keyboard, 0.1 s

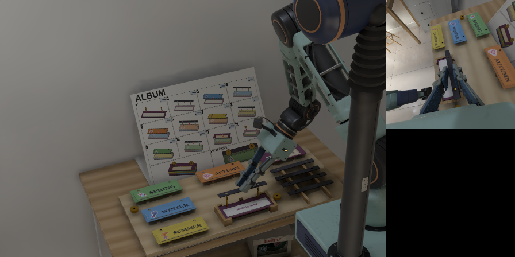R 93 1112 1473, -61 75 -24, -37 0 93, 15. Base. Camera 1214, -3 53 85, 100 5 0

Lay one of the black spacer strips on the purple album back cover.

> f3 x15
